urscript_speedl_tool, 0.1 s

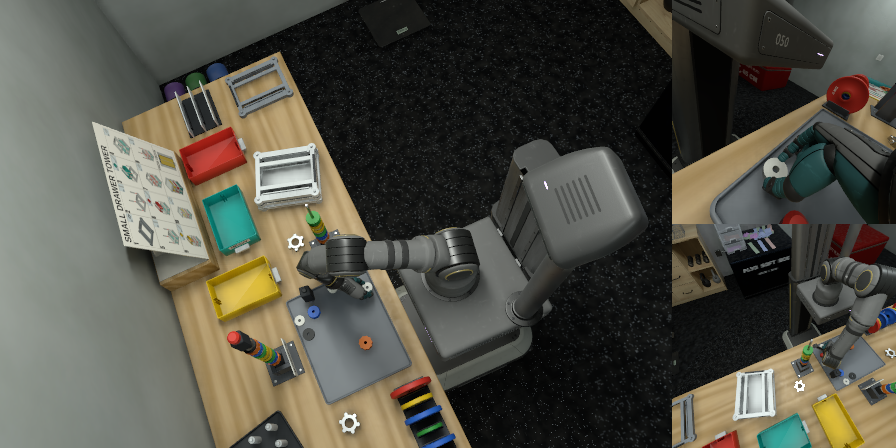R -149 1511 408, 32 91 26, 63 0 -78, 14, tips 13 20 105, 12 57 105, 5 37 55. Base. Camera 2268, -15 92 37, 99 16 0

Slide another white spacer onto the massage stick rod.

speedl(in_tool([0.048, 0.007, -0.078, 0.00, 0.00, 0.00]), a=5)
rq_move(254)
set_thumb([0.000, 0.000, 0.000])
set_index([-0.005, 0.011, 0.007])
set_middle([0.000, 0.010, 0.006])
set_base([0.000, 0.000, 0.00])
